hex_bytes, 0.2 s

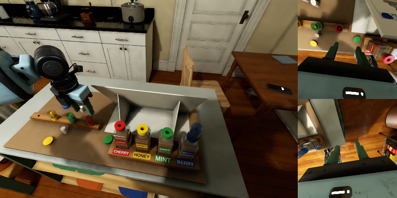R 438 253 203, 0 100 0, 99 0 -16, 49. L -251 374 313, 2 100 5, 96 -1 -29, 54. Base. Head -1 45. Camera 574, 0 71 71, 100 0 0

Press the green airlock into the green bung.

8008008008008008008EC85E58491280B7A977781F800800800800800
